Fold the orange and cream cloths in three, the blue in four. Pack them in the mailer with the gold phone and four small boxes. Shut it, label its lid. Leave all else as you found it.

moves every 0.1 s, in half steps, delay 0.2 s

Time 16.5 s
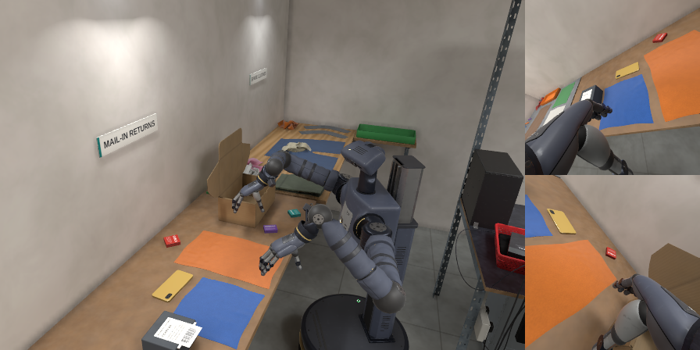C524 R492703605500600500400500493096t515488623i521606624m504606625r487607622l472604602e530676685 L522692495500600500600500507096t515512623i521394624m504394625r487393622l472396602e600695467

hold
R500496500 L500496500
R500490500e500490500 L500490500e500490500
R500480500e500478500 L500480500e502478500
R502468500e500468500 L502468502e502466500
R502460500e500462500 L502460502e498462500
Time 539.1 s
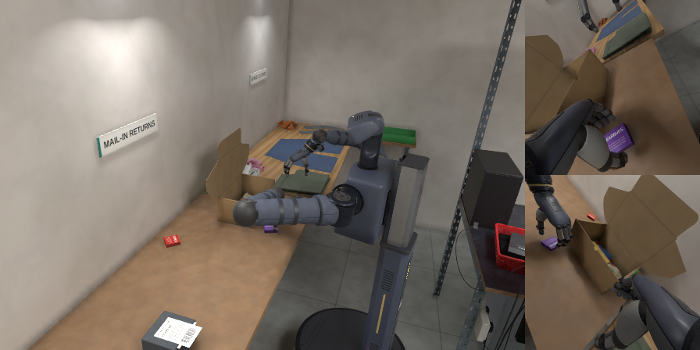C524 R550696689499600500401499487080t515499624i521594625m503594625r487595622l472596607e649662716 L519727618499600502513502401059t515490625i521416626m504416626r488415622l472413609e493658521

L500520498
L500506500
hold
hold
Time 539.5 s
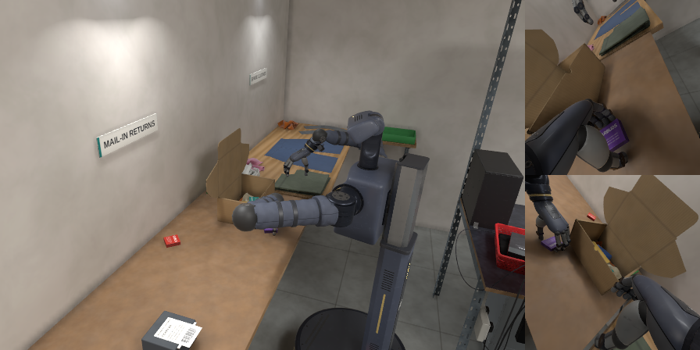C524 R550696689499600500401499487080t515499624i521594625m503594625r487595622l472596607e649662716 L519733618499600502513502401060t515490625i521416626m504416626r488415622l472413609e492663521

Lt499496500i500505500m500505500r500505500l500505500
hold
Li500505500m500505500r500505500l500505500
Lt500496500i500505500m500506500r500505500l500505500
Li500505500m500506500r500505500l500505500
Lt500496500i500505500m500506500r500505500l500505500
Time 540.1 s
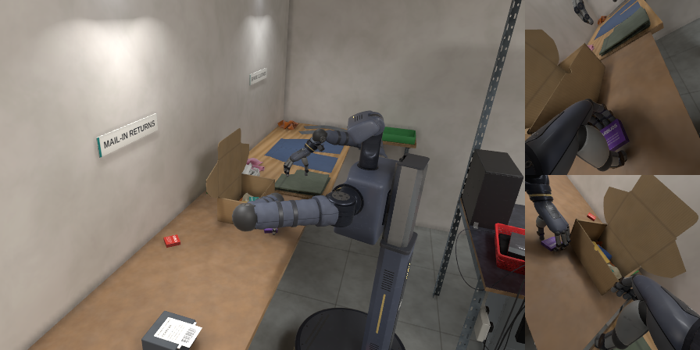C524 R550696689499600500401499487080t515499624i521594625m503594625r487595622l472596607e649662716 L519733618499600502513502401052t515487625i521421626m504420626r488419622l472419609e492663521

Lt500496500i500506500m500506500r500505500l500505500
Lt500495500i500506500m500506500r500505500l500505500
Lt500500499i500506500m500501500r500505500l500505500
Lt500495499i500502499m500501499r500506500l500505500
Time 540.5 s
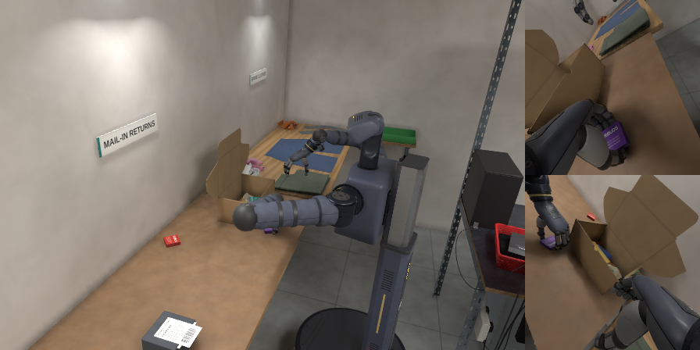C524 R550696689499600500401499487080t515499624i521594625m503594625r487595622l472596607e649662716 L519733618499600502513502401043t515485625i521427626m504427626r488426622l472425609e492663521

Lt501489498i500502499m500502499
Lt501484498i500503499m500503499r500501500
Li500504499r500501499
Lt499486498i500506499m500504499r500502499l500501500
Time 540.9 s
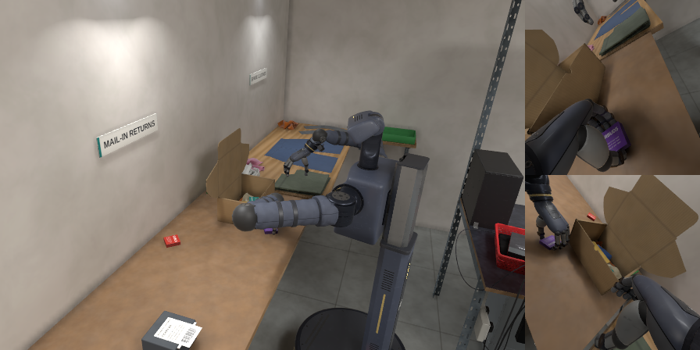C524 R550696689499600500401499487080t515499624i521594625m503594625r487595622l472596607e649662716 L519733618499600502513502401042t515485624i521428625m504428625r488430622l472431609e492663521

Lt499487498i500507499
Lr500502500
hold
L500492500
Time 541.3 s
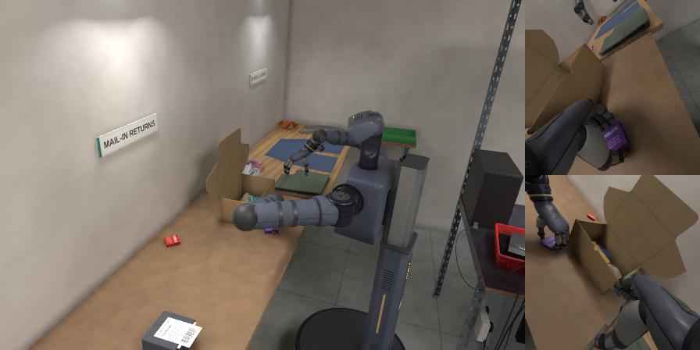C524 R550696689499600500401499487080t515499624i521594625m503594625r487595622l472596607e649662716 L519733618499600502513502401040t516483624i521428625m504428626r487429622l472432609e492663521

L502480500
L502472498
L502470498498500498500
L500456502
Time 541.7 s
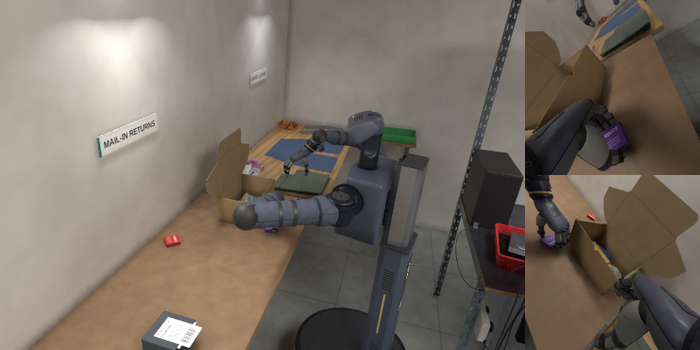C524 R550696689499600500401499487080t515499624i521594625m503594625r487595622l472596607e649662716 L520730618499600502513502401040t516483624i521428626m504428626r487429622l472432609e492662521

L500432508500502500500e504452502
L500416510500504500500
L500410512500504500500t498487498r501503499
L500410512500504500500
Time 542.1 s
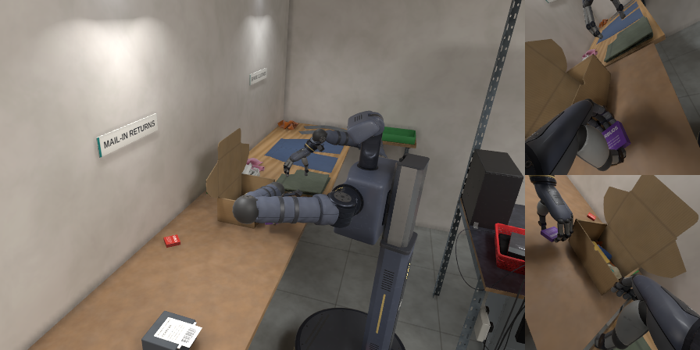C524 R550696689499600500401499487080t515499624i521594625m503594625r487595622l472596607e649662716 L520716619500600501512501401040t516483624i521428626m504428626r487429622l472432609e493652520

L498412512500506500500
L488430524500508500500
L473458547500512500500e497480534
L459478565500514500500e493488554
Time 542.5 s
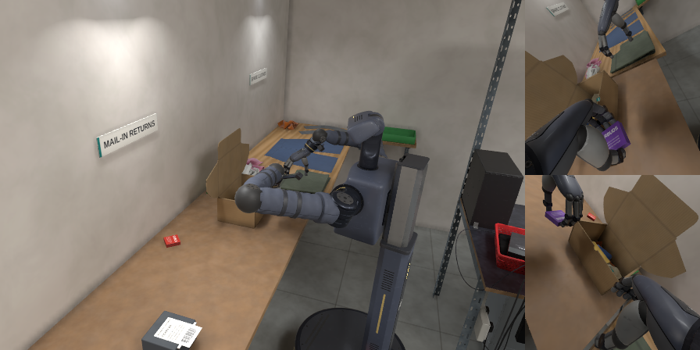C524 R550696689499600500401499487080t515499624i521594625m503594625r487595622l472596607e649662716 L519699621500600502509502400040t515483624i521428626m504428626r488429622l472432609e495645520

L453486571500514500500
L453488569500516500500
L455486567500516500500
L455492563500514500500
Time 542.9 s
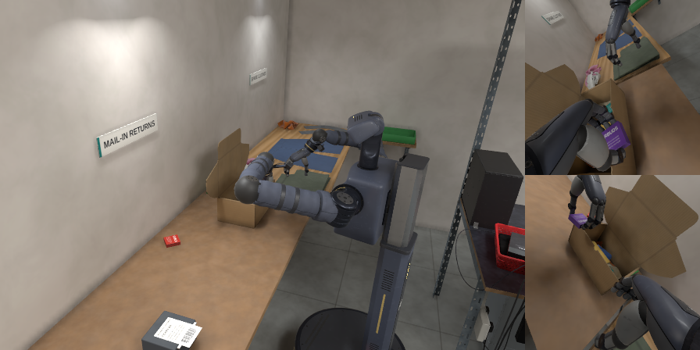C524 R550696689499600500401499487080t515499624i521594625m503594625r487595622l472596607e649662716 L509694637500600501496501400040t515483624i521428626m504428626r488429622l472432609e493643534

L455506561502514500500
L455516557502514500500e497526556
L453520555500514502500e501522558
L453520555500514502500e505524562
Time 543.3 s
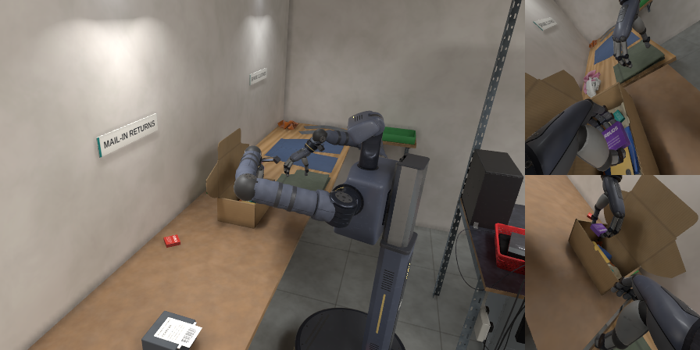C524 R550696689499600500401499487080t515499624i521594625m503594625r487595622l472596607e649662716 L500694650501600501485501401040t515483624i521428626m504428626r488429622l472432609e492648547

Re502494498 L455518557502514500500
L465526545502510500500
L482542520
L494554504500502502500
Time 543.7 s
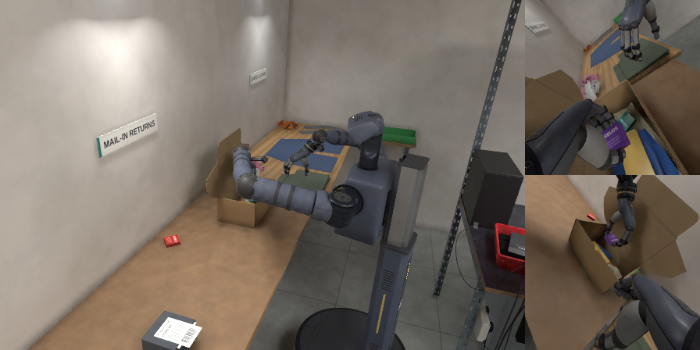C524 R550696689499600500401498487080t515499624i521594625m503594625r487595622l472596607e649661716 L491699662501600501476501403040t515483624i521428626m504428626r488429622l472432609e493653560

L498556502
L498558502
L500558502500502500500
L500550502
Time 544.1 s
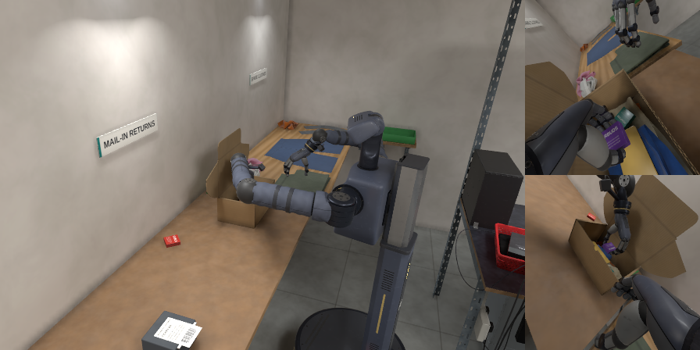C524 R550696689499600500401499487080t515499624i521594625m503594625r487595622l472596607e649661716 L490711663501600501475501403040t515483624i521428626m504428626r488429622l472432609e493661562

L500534500e500510504
L500524500e500504502
L500520500t500487499r500502499
L500522500
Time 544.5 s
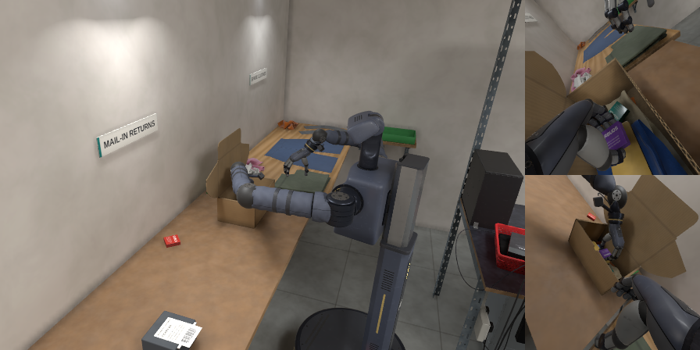C524 R550696689499600500401499487080t515499624i521594625m503594625r487595622l472596607e649661716 L490720663501600501474501403040t515483624i521428626m504428626r488429622l472432609e493664562

L500522500
L500518498
hold
hold
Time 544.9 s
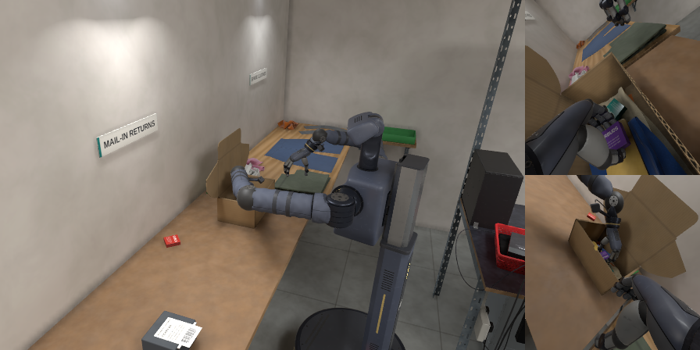C524 R550696689499600500401499487080t515499624i521594625m503594625r487595622l472596607e649662716 L490724663501600501474501403040t515483625i521428626m504428626r488428621l472432609e493666563

hold
L500502500502500500500
L500506500
hold
hold
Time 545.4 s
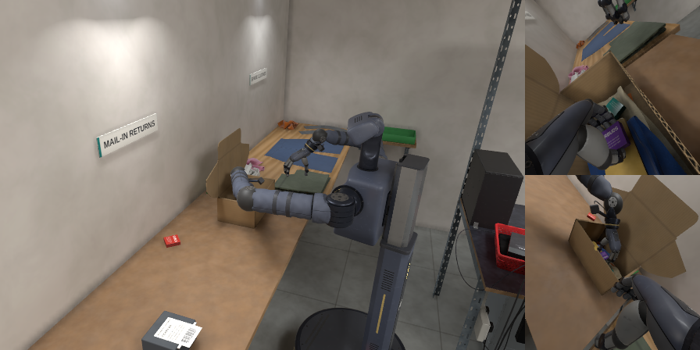C524 R550696689499600500401499487080t515499624i521594625m503594625r487595622l472596607e649662716 L490725663501600501474502403040t515483625i521428626m504428626r488428621l472432609e493667562

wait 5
Lt500493499i500503499m500502499r500501500
Lt500499500i500501500m500501500r500501500
Lt500502500i500498500m500498500r500498500l500498500
Lt500503500i500497500m500497500r500497500l500497500
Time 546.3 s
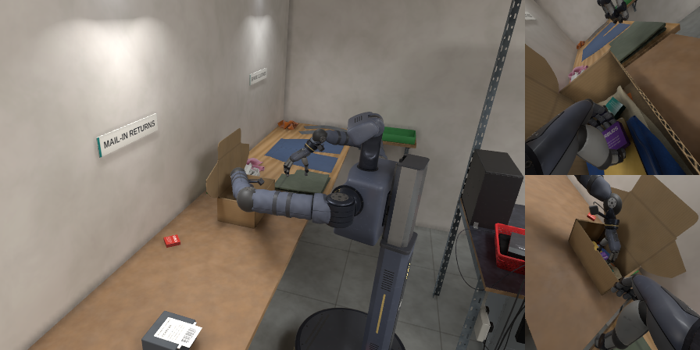C524 R550696689499600500401499487080t515499624i521594625m503594625r487595622l472596607e649662716 L490726663501600502474502403041t515484625i521428625m504428626r488428621l472432609e493668562

Lt500503500i500496500m500496500r500495500l500495500
Lt500506500i500492500m500491500r500491500l500488500
Lt500504500i500492500r500492500l500486500
Lt500501500
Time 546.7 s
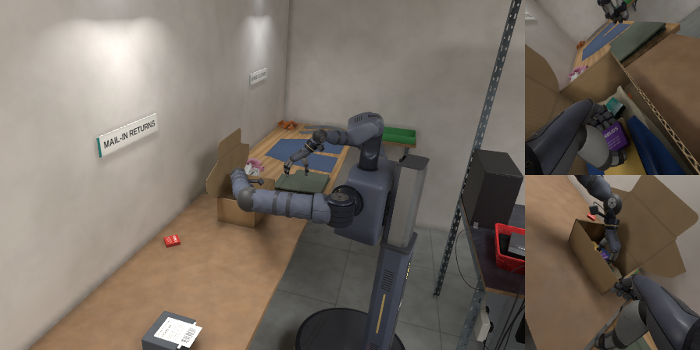C524 R550696689499600500401499487080t515499624i521594625m503594625r487595622l472596607e649662716 L490726663501600502474502403047t515487625i521425625m504425626r488426621l472429609e493668562

hold
Lr500499500
Lt500499499
hold
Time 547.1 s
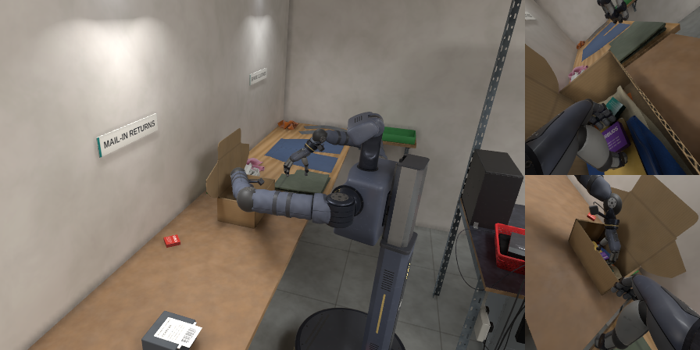C524 R550696689499600500401499487080t515499624i521594625m503594625r487595622l472596607e649662716 L490726663501600502474502403057t515490625i521418625m504418626r488418621l472415609e493668562

hold
hold
hold
L500484500
L500468500500502502500
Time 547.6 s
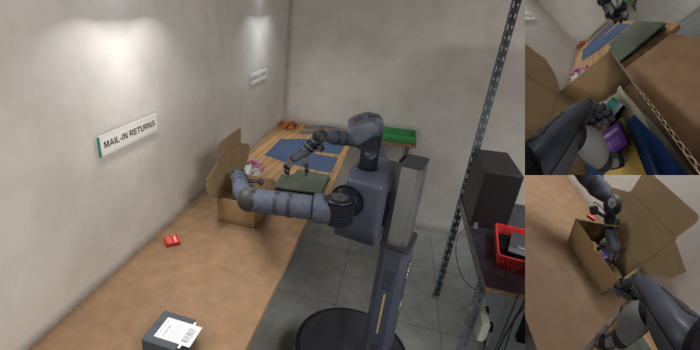C524 R550696689499600500401499487080t515499624i521594625m503594625r487595622l472596607e649662716 L490726663501600502474502403056t515489624i521418625m504418626r488417621l472415609e493668562

L500458500
L500460498500500500500t500502500i500499500m500498500r500498500l500498500
L498450492500496500500
L498440484500492500500t500503500i500497500m500497500r500497500l501498500e496462480
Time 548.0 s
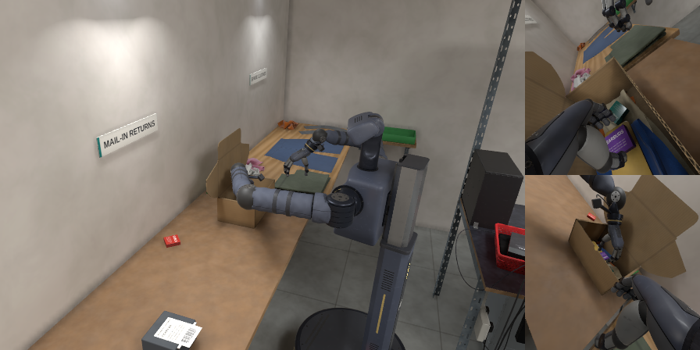C524 R550696689499600500401499487080t515499624i521594625m503594625r487595622l472596607e649662716 L489718663500600502473502404057t515489624i521417625m504417626r488417621l472415609e493664562

L498434482500490500500l501499500e498454476
L498434482500490500500t500503500i500497500m500497500r500497500l501499500e498460478
L498434482500492500500l500498500e500462480
L496440484500492498500e502462482
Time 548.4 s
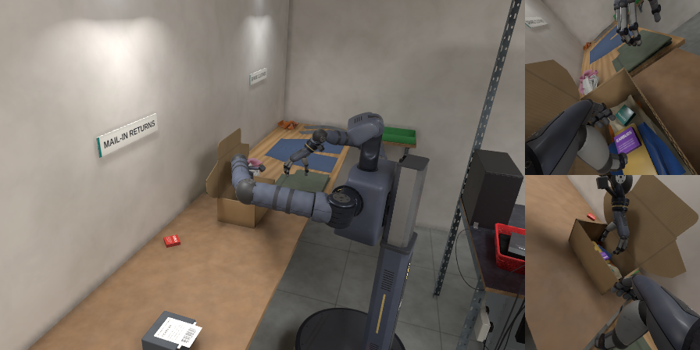C524 R550696689499600500401499487080t515499624i521594625m503594625r487595622l472596607e649662716 L489704660499600502480502402063t515492624i521415625m504414626r488414621l473412609e492656557

L498464490e502480490
hold
hold
L498500500
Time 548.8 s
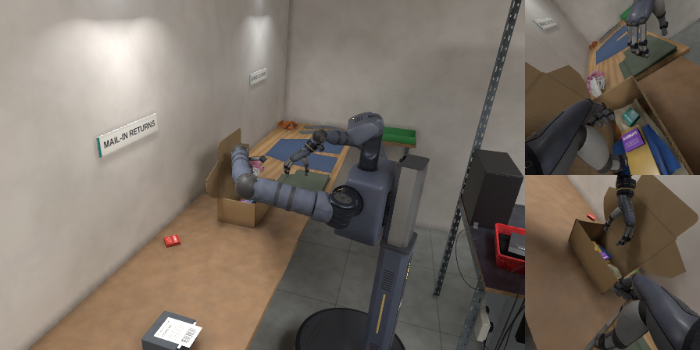C524 R550696689499600500401499487080t515499624i521594625m503594625r487595622l472596607e649662716 L489696657500600502483502401065t515493624i521414625m504413626r488413621l473411609e493651555

L498498494500498500500t500502500i500498500m500499500r500498500l500499500
L487496466500492500500
L477494436500486500500t500503500i500497500m500497500r500497500l500497499
L470494423500484500500
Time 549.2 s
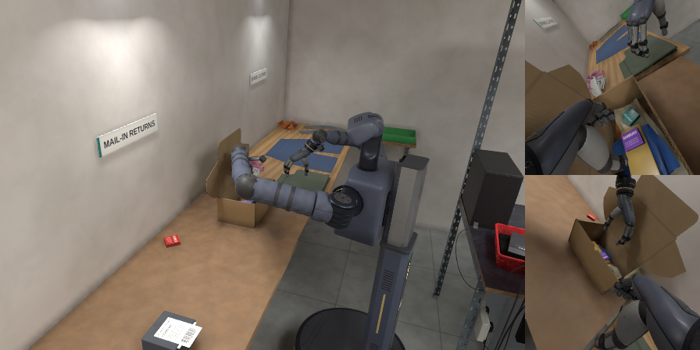C524 R550696689499600500401499487080t515499624i521594625m503594625r487595622l472596607e649662716 L487696655500600502486502401067t515494624i521412625m504412626r488411622l473411609e492651552

L470494421500484500500t500503500i500497500m500497500r500497500l500496499
L470494423498484500500r500498500e502492426
L470492423498484500500t500503500i499497500m500497500r500497500l500498499e507488428
L470492423500482500500e510492426
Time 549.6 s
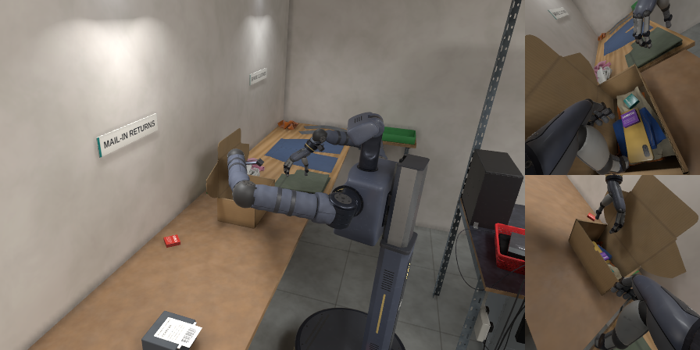C524 R550696689499600500401499487080t515499624i521594625m503594625r487595622l472596607e649662716 L481694638500600502498502400073t515497624i522409626m504409626r488408622l473408608e492650535

L470492423500482500500t500503500i500497500m500497500r500497500l499496498
L470494423500484500500i500498500
L468494423498484500500
L460498423498484500500
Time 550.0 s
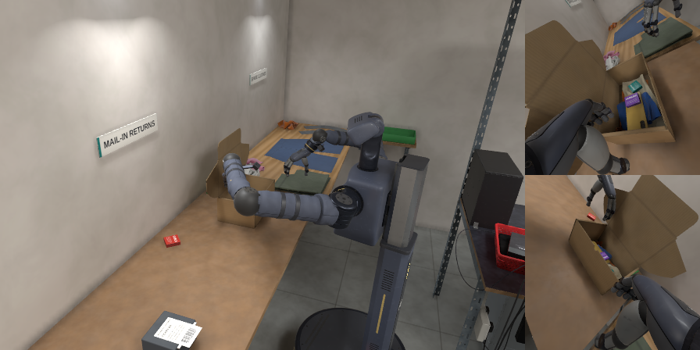C524 R550696689499600500401499487080t515499624i521594625m503594625r487595622l472596607e649662716 L475693623499600502510502400078t515499624i521407626m504407626r487406622l473408608e493649523

L450504423500486500500e519508444
L446510421500486498500e519508450
L444510421500486500500
L444510421498486500500
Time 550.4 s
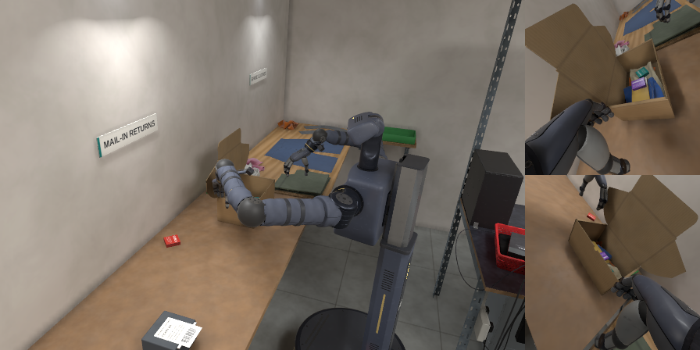C524 R550696689499600500401499487080t515499624i521594625m503594625r487595622l472596607e649662716 L466693606499600502521502402080t515500624i521406626m504406626r487405622l473408608e497651509

L446508423498488500500
L446508423500488500500
L445510427500486500500
L441518455500490500500e502504496
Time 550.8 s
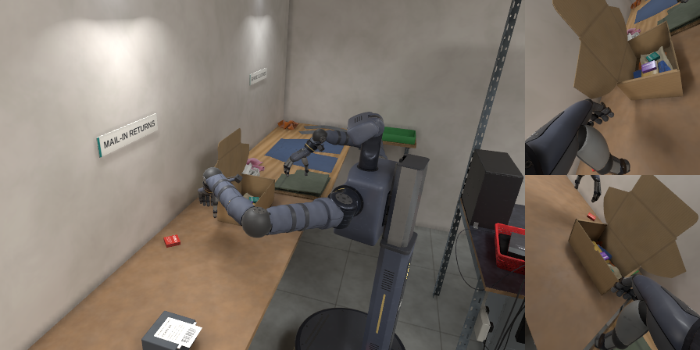C524 R550696689499600500401499487080t515499624i521594625m503594625r487595622l472596607e649662716 L452695587499600502532502405080t515500624i521406626m504406626r487405622l473408608e502655497

L436524487500494500500e486496524
L434528503e477500540
L434528505498496502500e477512540
L434528503e477512544
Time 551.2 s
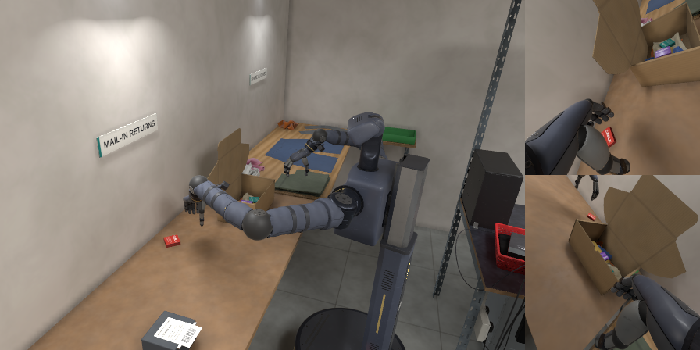C524 R550696689499600500401499487080t515499624i521594625m503594625r487595622l472596607e649662716 L439700581500600502537502407080t515500624i521406626m504406626r487405622l473408608e501656501

L434530499500496500500
L434530501500496500500
L438528505500496502500
L452530511
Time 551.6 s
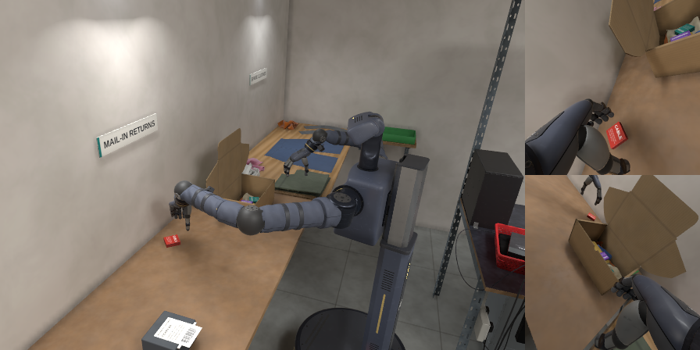C524 R550696689499600500401499487080t515499624i521594625m503594625r487595622l472596607e649662716 L424707582500600501540501408080t515500624i521406626m504406626r487405622l473408608e495659512

L466532517
L474534521500498500500
L476534520
L474534521500498502500
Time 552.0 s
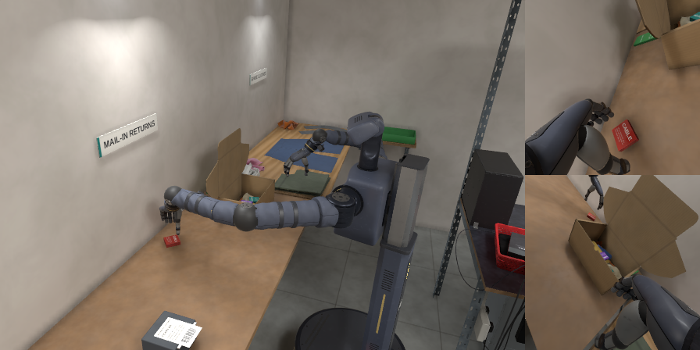C524 R550696689499600500401499487080t515499624i521594625m503594625r487595622l472596607e649662716 L416714585500600501541501409080t515500624i521406626m504406626r487405622l473408608e492663523

L476532520
L486518512
L496506504
hold
